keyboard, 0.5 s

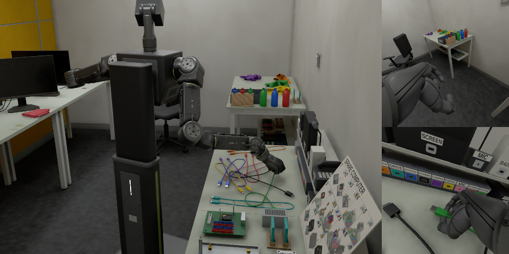R 384 786 1683, 17 92 36, 90 0 -43, 3, tips 15 28 91, 15 50 92, 5 37 57, -8 34 51, -17 33 46. L -278 550 2331, 46 87 -21, -40 0 -91, 20, tips 14 -17 91, 14 -62 91, 5 -36 62, -8 -34 55, -18 -33 50. Base. Camera 812, -1 31 95, 100 2 0

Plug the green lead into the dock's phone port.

R> d12 r14 s45 k1 e26 l1 x3 middle 0 0 -1 ring 0 0 -2 little 0 0 -1
